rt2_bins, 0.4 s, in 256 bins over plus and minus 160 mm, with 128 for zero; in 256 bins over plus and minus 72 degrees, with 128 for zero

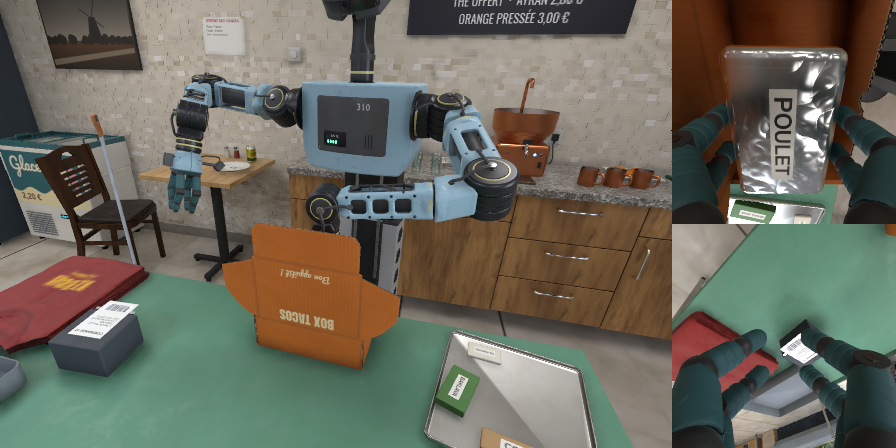R 401 -334 1046, 35 0 -94, 47 87 17, 28, tips 18 -22 131, 19 22 131, -19 22 131, -19 -22 131. L 397 67 902, -1 1 -100, -99 -15 1, 82, tips 19 48 131, 19 -50 132, -19 -50 131, -19 48 132. Base. Camera 967 349 1364, -83 -38 -41, -42 91 2

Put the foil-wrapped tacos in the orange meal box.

0 128 128 128 128 128 128 192 128 128 128 128 128 128 128 128 128 128 128 128 128 126 128 128 128 128 102 128 128 128 128 128 128 128 128 128 128 128 128 128 128 128
